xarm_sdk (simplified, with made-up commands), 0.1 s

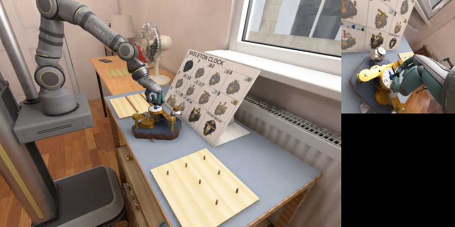R 397 -310 111, 0 0 -100, 45 -89 0, 3, tips 15 27 90, 16 48 91, 6 36 58. Base. Camera 157 -876 428, 41 76 -50, 88 -47 1
arm.set_servo_cartesian([396.7, -310.0, 110.5, -180.0, 0.2, 27.0])
arm.set_gripper_position(30)
arm.move_thumb(14.5, 26.7, 90.1)
arm.move_index(15.8, 47.9, 91.3)
arm.move_middle(5.5, 36.3, 57.9)
base.move(0.0, 0.0, 0.0)

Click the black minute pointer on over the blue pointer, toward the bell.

arm.set_servo_cartesian([396.6, -310.3, 104.3, -180.0, 0.2, 27.1])
arm.set_gripper_position(0)
arm.move_thumb(15.1, 29.3, 89.2)
arm.move_index(16.2, 45.5, 90.1)
arm.move_middle(5.5, 36.2, 58.6)
